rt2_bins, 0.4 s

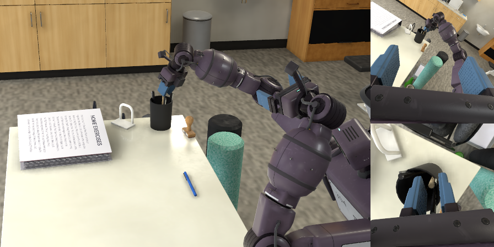R 609 -743 137, 31 -28 -91, -82 -56 -10, 22. L 474 -66 421, 28 -96 -7, -91 -29 28, 94. Camera 1036 1093 950, -24 -86 -45, -97 25 4

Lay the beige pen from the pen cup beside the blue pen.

0 128 128 128 128 128 128 255 128 128 128 128 128 128 0
